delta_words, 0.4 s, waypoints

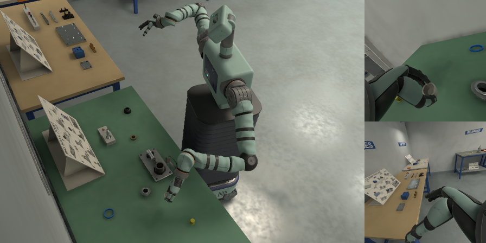R -157 1087 1696, -72 62 -32, -31 13 94, 81, tips 13 -10 103, 18 89 104, 3 90 105. L 35 1342 752, -33 94 -1, 8 4 100, 26, tips 13 -19 104, 20 -58 105, 5 -58 105. Base. Camera 2235, 6 74 67, 100 -8 0

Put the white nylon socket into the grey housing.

R left 1 tipaway 0 L left 32 up 19 away 131 cw 3 tipright 1 close 15t501484496i499508498m500508497 B500500500
